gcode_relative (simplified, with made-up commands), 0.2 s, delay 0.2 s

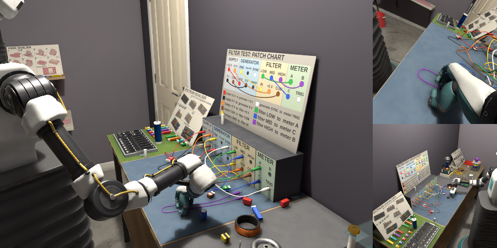R 378 -332 -5, -22 14 -97, 53 85 0, 10, tips 17 29 106, 17 65 108, 6 43 74, -10 40 66, -21 39 60. Base. Camera -237 -976 637, 69 66 -32, 68 -73 -3

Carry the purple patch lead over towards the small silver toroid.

G91 G1 X0.0 Y0.0 Z0.0 A0.0 B0.0 C0.0 S6.6
M100 (thumb) 0.8 4.9 0.7
M100 (index) 0.7 -5.4 0.8
